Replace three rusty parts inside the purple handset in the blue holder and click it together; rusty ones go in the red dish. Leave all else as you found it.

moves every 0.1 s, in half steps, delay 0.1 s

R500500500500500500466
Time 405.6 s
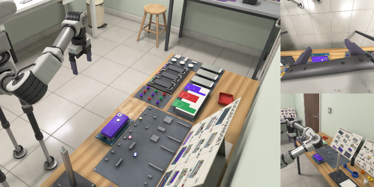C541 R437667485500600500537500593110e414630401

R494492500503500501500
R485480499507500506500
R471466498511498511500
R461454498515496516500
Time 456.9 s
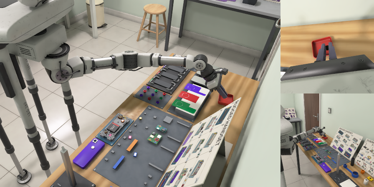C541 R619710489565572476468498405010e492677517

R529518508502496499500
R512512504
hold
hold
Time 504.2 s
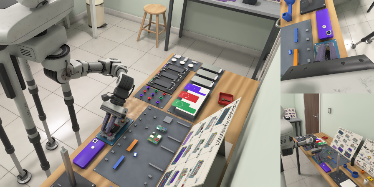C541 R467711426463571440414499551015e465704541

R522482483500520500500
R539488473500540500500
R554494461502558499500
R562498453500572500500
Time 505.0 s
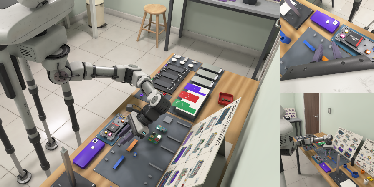C541 R487708411430570484477499597029e494690506

R562520455499562498500e526410364
R548526467499544498500e509442394
R531526480501522497500e501460440
R516522492501508497500e499476475
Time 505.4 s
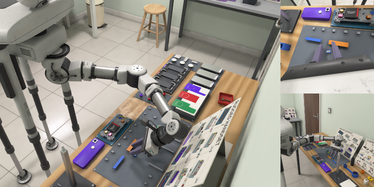C541 R499712402429569513517499599029e500672477

hold
hold
hold
hold
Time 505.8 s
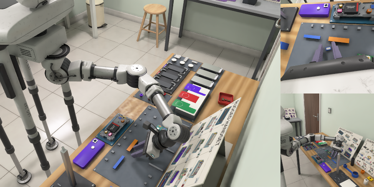C541 R500714402430570514518499598029e500669474

hold
R498506501
R498510501501502502500e499492498
R498512501e500488496
R500508500e499486498
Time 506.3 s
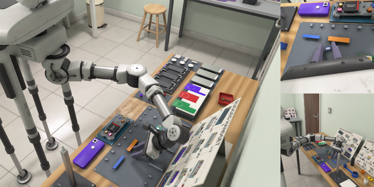C541 R500716402430569515519499598029e500669474

R501506502
R500504500
R500504500
hold
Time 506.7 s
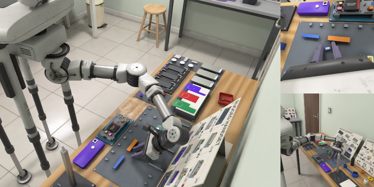C541 R500717402429569515519499598029e500667473

R500500500500500500471
hold
R500500500
hold
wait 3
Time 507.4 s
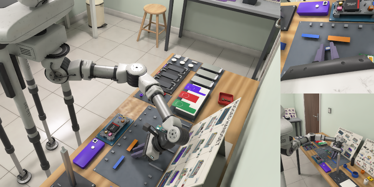C541 R500717402429569515519499598019e500667473

hold
R500490500
R499482503
R494476517500490500500e500472534
R487474535498476501500
R476474562498452501500
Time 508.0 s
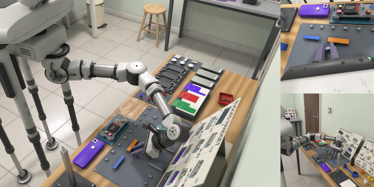C541 R499714403429570513517499599019e500665476

R468474585500432500500
R462480599501420502500e441474712
R459484603499414503500e409474713
R458490605499412503500e378474704
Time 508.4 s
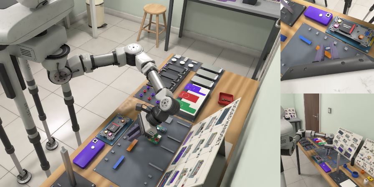C541 R493709419431570482473499596018e494659511

R458494605499416503500e354474681
R463500595499430503500
R470506580501446502500
R478512555500466500500
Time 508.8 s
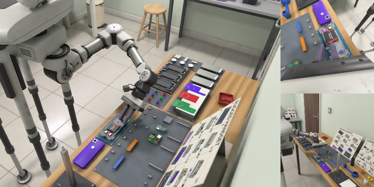C541 R485708441453570446424499564019e466654549

R487514533500484500500
R495508515
hold
hold
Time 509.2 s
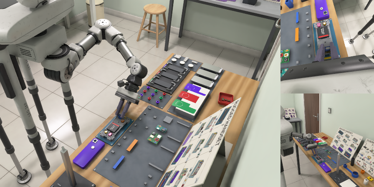C541 R482710449462570439414498551019e453654558

R500500500
hold
R498504501
R498508501502498499500
R498510501
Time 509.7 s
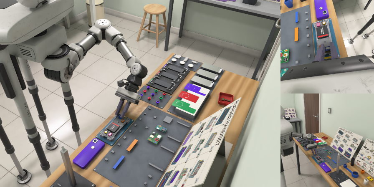C541 R482711449463570439414498551019e453654558

R500508500
R500506500
R500504500
R499504498
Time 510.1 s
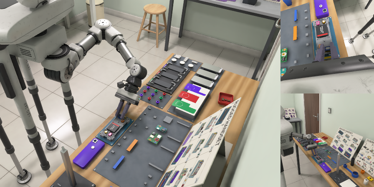C541 R482712449463570439414498551019e453654558

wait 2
R502500499
R501502502
hold
R499502503
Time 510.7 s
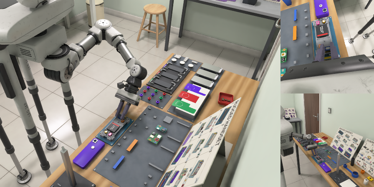C541 R482713449463570439414498551019e453654558

hold
R498502501500500500500
R500502500
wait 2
R500502500500500500510
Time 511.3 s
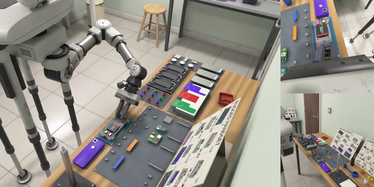C541 R481713449463570439414498551019e453654558

R500502500500500500505
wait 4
R498500501
R498494501
R498488501
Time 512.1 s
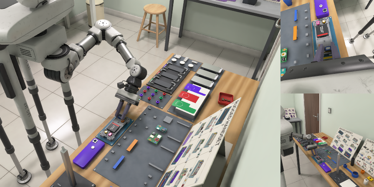C541 R482713449463570439414499550023e453655558

R498480501
R509480495504500499536
R527482486511500494500
R549486471523500487500
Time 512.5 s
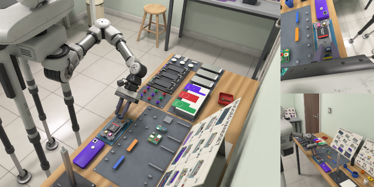C541 R483709448464572440414498550024e455650556

R569490457535502478500
R585492447543502473500e591422395
R593496442549500471500e596452385
R599502439550500468500e597484378
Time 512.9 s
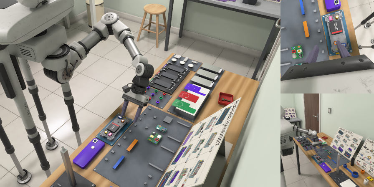C541 R496707440473587459414498551060e468638542

R599510439548500469500e593508373
R589520446543500473500e580526383
R573530456533500479500e557524402
R553534470520500486500e534516432
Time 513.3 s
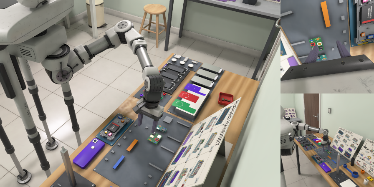C541 R516708428492599492414498551060e487638516

R529534485
R513526495
R504514500
hold
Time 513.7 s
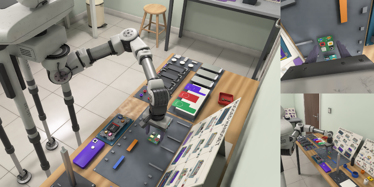C541 R523715424498600501414498551060e492642507

hold
hold
R500506500501498497500
R502510499
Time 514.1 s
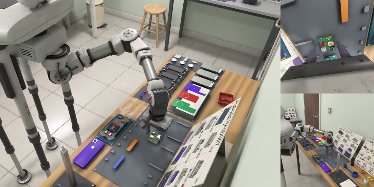C541 R523715424499600501414498551060e492642507

R500510500
R500510500
hold
R500504500
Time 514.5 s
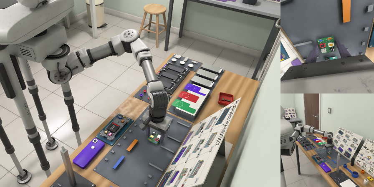C541 R523718424500600502413499550060e493642506

R500502500498500501460
R500502500498500501460
R500500500500500500460
hold
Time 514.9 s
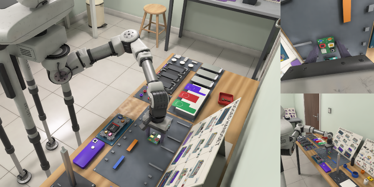C541 R523718424499600501413499550054e493643507

R500500500500500500460
R500500500500500500490
R500500500500500500490
R500500500500500500490
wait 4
R499490498
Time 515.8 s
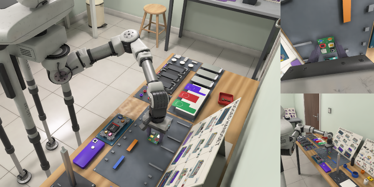C541 R523718424499600501413499550049e493643507

R498482501
R488476507
R470476518
R447478530
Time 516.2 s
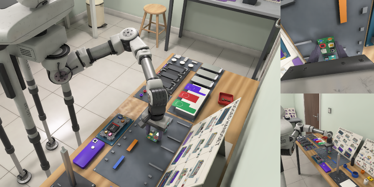C541 R521714425499600501413499550049e492641507

R427480540e477504558
R415484547e473510566
R410488551e466498564
R406492552
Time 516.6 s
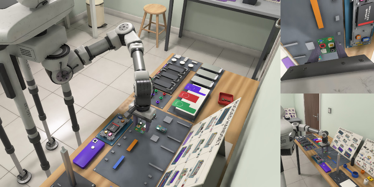C541 R506710433500600501413500550049e487640519

R408496551
R421502545e466502547
R434506535e481532541
R455510523e492536529
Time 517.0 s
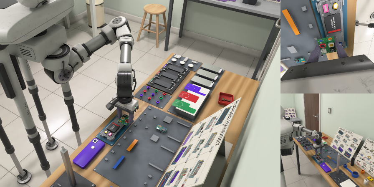C541 R486710444500600501413500550049e478640533

R473512514
R488508507
R496504501
hold
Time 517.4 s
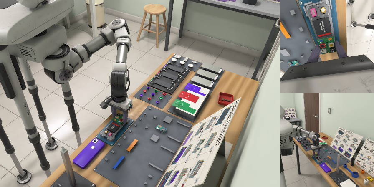C541 R483711446500600501413499550049e477643535

hold
R503502501498500501500
R503506501498498501500
R503508501499498503500
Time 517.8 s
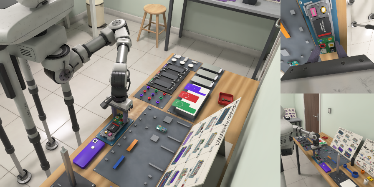C541 R483712446499600500413499550049e477643535

R500506500
R499504498
hold
R500502500
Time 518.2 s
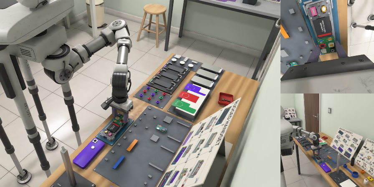C541 R483713446498600500413498549049e477644535

R503502501
R501502502
R501502502499500498500
hold
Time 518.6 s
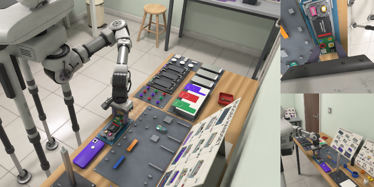C541 R483713446498600500413498549049e477644535

R498500501
R500502500
R500504500
R500504500
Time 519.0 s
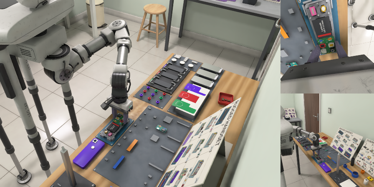C541 R483714446499600500413499549049e477644536

hold
R500502500
hold
R500502500501500502510
R500502500501500502506
hold
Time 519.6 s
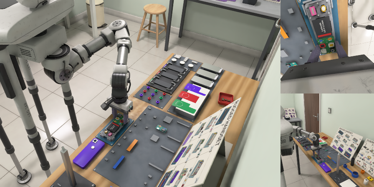C541 R483714446499600500413499549049e477644535

hold
hold
hold
hold
R500496500
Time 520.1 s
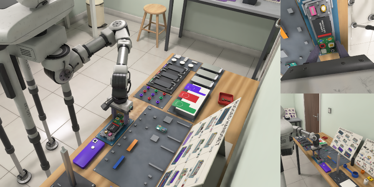C541 R483714446498600500413499549055e477644535

R500492500
R500486500
R502482499500500500505
R510476498
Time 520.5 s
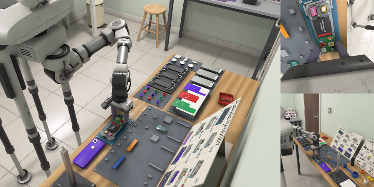C541 R483711446498600500413499549055e477643535

R522472496
R546472491
R570478487
R588486484
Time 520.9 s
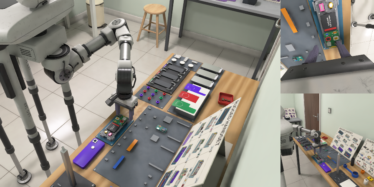C541 R490706445498600500413498549060e477642534

R596496483499502498500
R600504482501502497500
R600510482
R596518483
